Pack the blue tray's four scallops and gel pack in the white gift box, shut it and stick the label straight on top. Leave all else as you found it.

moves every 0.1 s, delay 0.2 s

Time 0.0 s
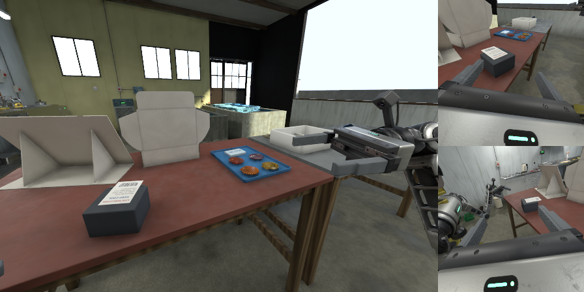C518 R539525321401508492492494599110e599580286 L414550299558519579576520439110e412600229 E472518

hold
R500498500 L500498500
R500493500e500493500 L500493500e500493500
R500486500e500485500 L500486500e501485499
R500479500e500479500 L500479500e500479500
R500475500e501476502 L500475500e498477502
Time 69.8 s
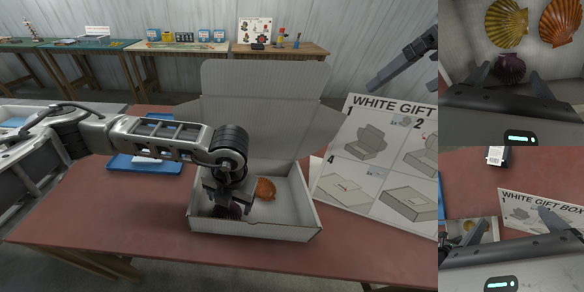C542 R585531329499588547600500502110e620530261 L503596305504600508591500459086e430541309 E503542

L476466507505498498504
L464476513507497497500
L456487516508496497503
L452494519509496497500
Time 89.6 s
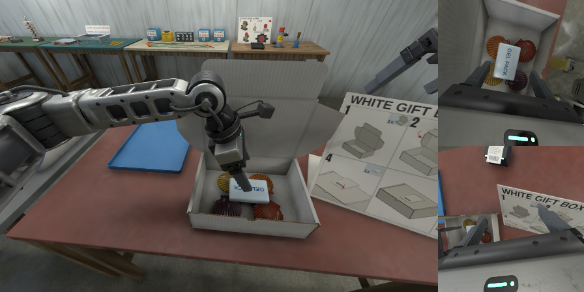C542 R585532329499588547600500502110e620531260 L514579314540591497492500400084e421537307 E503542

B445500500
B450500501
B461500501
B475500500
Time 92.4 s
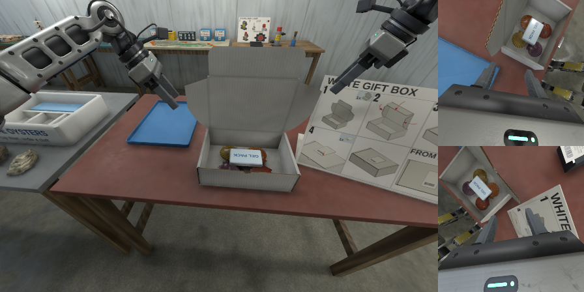C542 R574543358466591523556500583060e604530284 L466554364552585508517499402062e401530299 E503542

R495506515499487499500 L500496513
R497505510499491499500
R499502505500495499500
hold
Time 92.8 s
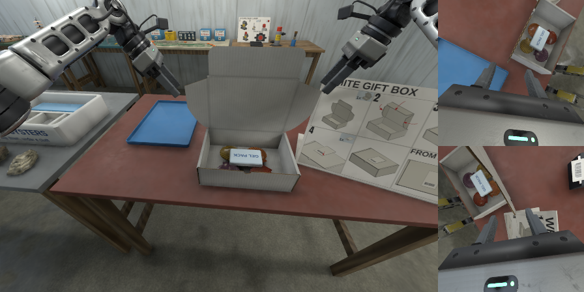C542 R571546365463592514536501593060e594526292 L465551373553584510518500402062e410527304 E503542

hold
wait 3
L500500501
hold
L500500501
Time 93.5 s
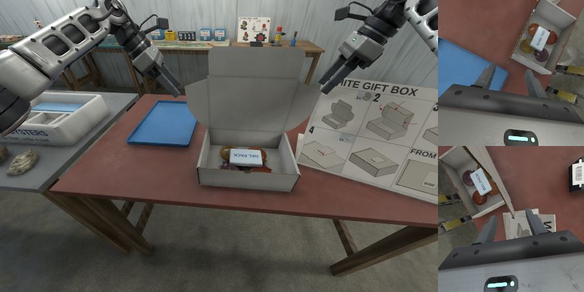C542 R571546366464592513533500594060e592525293 L465551373553584510518500402062e410527304 E503542

hold
hold
R496509501 L506509501
R492519502 L512518502
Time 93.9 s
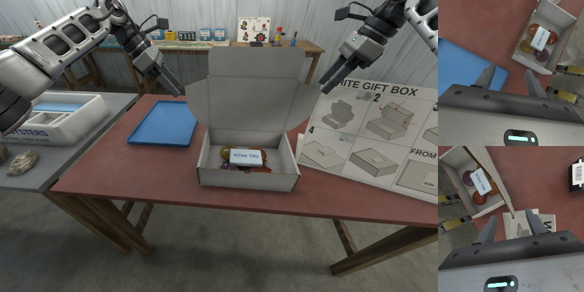C542 R571546366464592513533500594060e592525293 L465552374553584510518500402062e410527304 E503542

R490526502 L515524502
R490526500 L515524500
R490524496 L514521496
R491520493 L511518493500501499500
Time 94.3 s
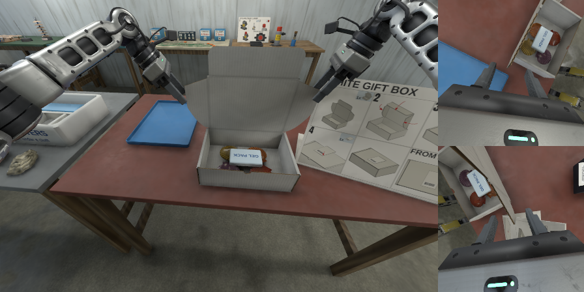C542 R568554367464592513534500594060e592529293 L470559374553584510518500402062e412530305 E503542

R495511494 L506511494
R498503498 L502504498500500500500
R500500500 L500500500
hold
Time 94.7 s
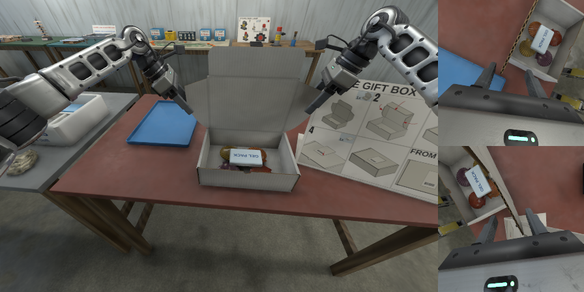C542 R565561365464592513534500594060e596535291 L474565372554584510517500402062e411534305 E503542

R500500500500501500460 L499499500500500500460
R500500500500501500460 L499499500500500500460
R501500500500500500460 L500500500500500500460
R500500500500499500475 L501500500500500500478
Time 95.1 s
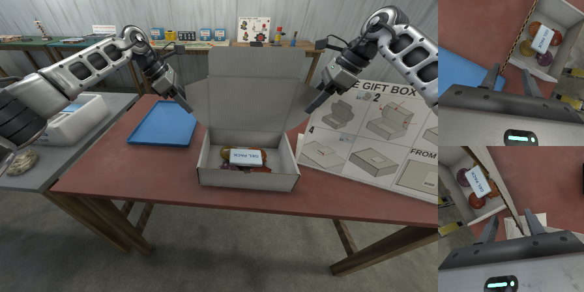C542 R565561365464592513534500594040e596535291 L474565372554584510518500402033e411534305 E503542

hold
hold
hold
hold
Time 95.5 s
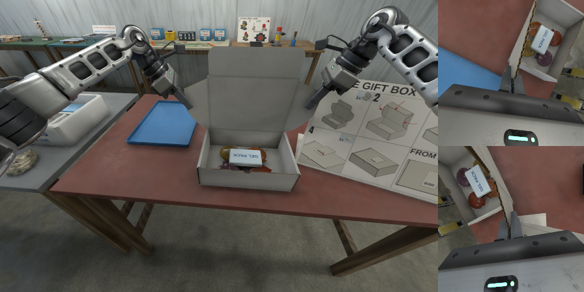C542 R565561365463592513533500594003e595535291 L474565372554584509517500401003e411534305 E503542

hold
R499500498500506500500 L500501498500495500500
R498500496500511500500 L501501495500489500500
R497500494501515500500 L501501493501485500500
R497500494501517501500 L502501492500483500500e482498490
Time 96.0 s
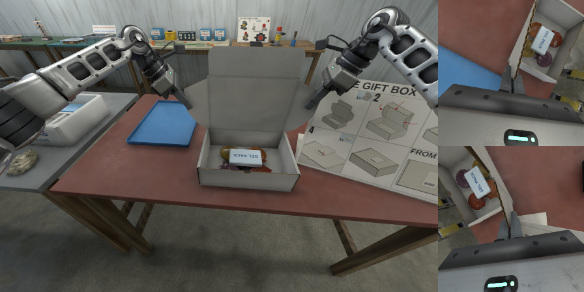C542 R565561364465592516540500591002e598536289 L474565371553584513524500403003e409535303 E503542

R496500493500518501500 L503501491500481500500e484495491
R495500494500519501500 L504501491500481500500
R495500494501519501500 L504501492500482500500
R495500494501518500500 L505501492500482500500
